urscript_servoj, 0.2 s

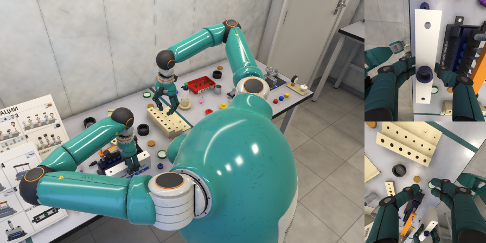R joints 103 75 -83 127 101 -80 -115, 367 -199 192, 1 0 -100, -99 -13 -1, 23, tips 0 -20 146, 12 20 146, -12 19 146. L joints 85 46 -70 123 -96 91 74, 340 73 114, 0 1 -100, 94 -34 0, 26, tips 0 21 145, 12 -21 146, -12 -21 146. Torso joints 474. Base. Camera -146 509 924, 38 -63 -67, -84 -55 4
servoj([1.7901, 1.3160, -1.4559, 2.2115, 1.7642, -1.3967, -2.0141]) # right
rq_move(209) # right
set_thumb([0.000, -0.020, 0.146]) # right
set_index([0.012, 0.020, 0.146]) # right
set_middle([-0.012, 0.019, 0.146]) # right
servoj([1.4751, 0.8062, -1.2289, 2.1479, -1.6831, 1.5894, 1.2914]) # left
rq_move(203) # left
set_thumb([0.000, 0.021, 0.145]) # left
set_index([0.012, -0.021, 0.146]) # left
set_middle([-0.012, -0.021, 0.146]) # left
set_torso([0.474])
set_base([0.000, 0.000, 0.0000])

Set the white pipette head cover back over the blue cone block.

rq_move(208) # right
set_thumb([0.000, -0.020, 0.145]) # right
servoj([1.5475, 0.8294, -1.1602, 2.1205, -1.5706, 1.6408, 1.2632]) # left
rq_move(233) # left
set_thumb([0.000, -0.003, 0.133]) # left
set_index([0.012, -0.001, 0.138]) # left
set_middle([-0.012, -0.001, 0.138]) # left
